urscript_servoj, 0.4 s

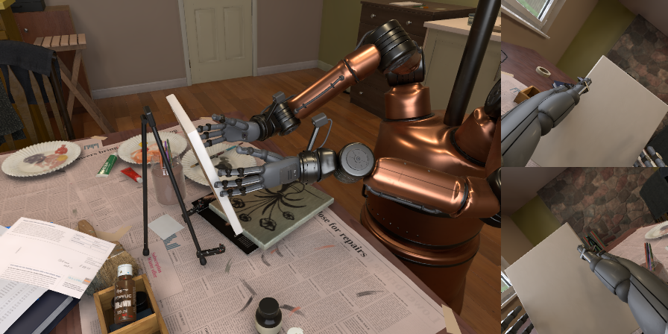R joints -41 76 -62 90 -2 -59 128, 713 -42 965, 62 78 0, 78 -62 5, 31, tips 58 74 73, 27 113 88, 5 122 93, -18 114 89. L joints 40 96 91 82 23 -23 -46, 727 50 973, 48 -88 -4, -88 -48 2, 31, tips 57 -74 72, 28 -113 88, 5 -121 93, -18 -114 89. Torso joints 14. Camera 977 580 1315, -39 -76 -52, -88 47 -1
servoj([-0.7096, 1.3320, -1.0772, 1.5696, -0.0278, -1.0241, 2.2331]) # right
rq_move(157) # right
set_thumb([0.058, 0.074, 0.073]) # right
set_index([0.027, 0.113, 0.088]) # right
set_middle([0.005, 0.122, 0.093]) # right
set_ring([-0.018, 0.114, 0.089]) # right
servoj([0.6920, 1.6701, 1.5909, 1.4380, 0.3996, -0.4033, -0.7972]) # left
rq_move(158) # left
set_thumb([0.057, -0.074, 0.072]) # left
set_index([0.028, -0.113, 0.088]) # left
set_middle([0.005, -0.121, 0.093]) # left
set_ring([-0.018, -0.114, 0.089]) # left
set_torso([0.014])

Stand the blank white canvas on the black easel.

servoj([-0.5459, 1.4736, -1.0401, 1.2650, 0.0824, -1.0465, 2.1495]) # right
rq_move(204) # right
set_index([0.027, 0.114, 0.088]) # right
set_middle([0.006, 0.112, 0.100]) # right
set_ring([-0.017, 0.106, 0.094]) # right
servoj([0.5672, 1.7693, 1.6321, 1.1377, 0.2848, -0.1374, -0.8333]) # left
rq_move(205) # left
set_thumb([0.058, -0.074, 0.072]) # left
set_index([0.028, -0.114, 0.088]) # left
set_middle([0.005, -0.113, 0.100]) # left
set_ring([-0.017, -0.106, 0.095]) # left
